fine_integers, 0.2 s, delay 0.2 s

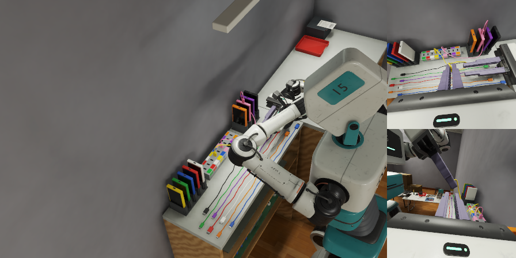R 428 -122 185, 1 100 -2, 100 -1 -1, 19. L 430 -69 214, 64 0 -77, -1 -100 0, 6. Base. Camera -139 1036 1544, 44 -53 -72, -83 -55 -11
42770,-12162,18460,-12409,-12129,-12023,1887,43006,-6937,21394,29520,-83,10683,586,0,0,0

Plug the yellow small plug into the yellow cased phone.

42394,-16432,19896,-15985,-13093,-10925,1887,43659,3409,22539,29506,-73,10666,0,1,1,2
